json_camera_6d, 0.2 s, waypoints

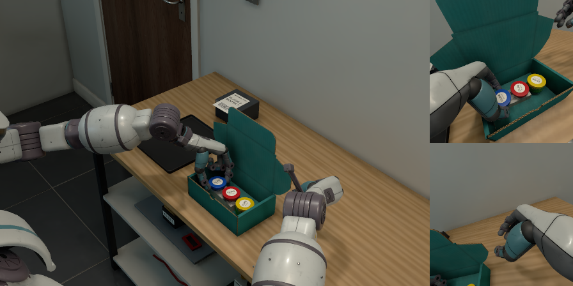R 245 124 1469, -26 8 96, 94 -20 27, 29, tips 21 33 153, 30 83 154, 6 83 155. L 7 116 1680, 18 93 31, -85 31 -42, 31, tips 22 -23 153, 22 -92 155, 9 -56 79. Base. Camera 1153, 0 -80 -60
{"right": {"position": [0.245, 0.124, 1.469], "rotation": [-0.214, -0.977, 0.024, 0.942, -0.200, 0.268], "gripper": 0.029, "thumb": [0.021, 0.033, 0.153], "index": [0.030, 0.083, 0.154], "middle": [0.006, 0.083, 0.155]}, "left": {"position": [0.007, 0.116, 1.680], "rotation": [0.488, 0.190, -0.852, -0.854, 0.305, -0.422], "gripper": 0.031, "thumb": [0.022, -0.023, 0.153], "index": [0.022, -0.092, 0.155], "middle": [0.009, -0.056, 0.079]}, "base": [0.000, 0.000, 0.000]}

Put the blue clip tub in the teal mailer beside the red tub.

{"right": {"position": [0.245, 0.124, 1.469], "rotation": [-0.214, -0.977, 0.024, 0.942, -0.200, 0.268], "gripper": 0.030, "thumb": [0.021, 0.033, 0.153], "index": [0.030, 0.083, 0.154], "middle": [0.006, 0.083, 0.155]}, "left": {"position": [0.008, 0.120, 1.682], "rotation": [0.488, 0.197, -0.850, -0.854, 0.309, -0.419], "gripper": 0.016, "thumb": [0.022, -0.025, 0.153], "index": [0.022, -0.090, 0.155], "middle": [0.009, -0.056, 0.079]}, "base": [0.000, 0.000, 0.000]}
